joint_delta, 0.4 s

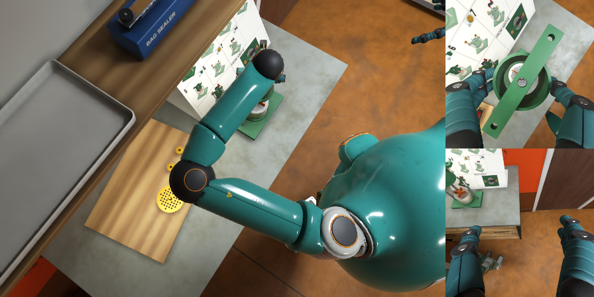R joints 4 73 68 136 103 -98 110, 320 -375 312, 66 25 -71, 34 -94 0, 126, tips 0 -75 146, 12 74 147, -12 74 147. L joints 111 64 -74 113 -86 73 -55, 490 81 224, 31 -24 -92, -64 -77 -2, 82, tips 0 54 145, 12 -45 146, -12 -46 147. Torso joints 456. Base. Camera 159 435 1048, 25 -17 -95, -58 -81 -1

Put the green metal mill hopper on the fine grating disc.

R500500500500500500500500t500500500i500500500m500500500 L455495482524444463522485t500485500i500512499m500514499
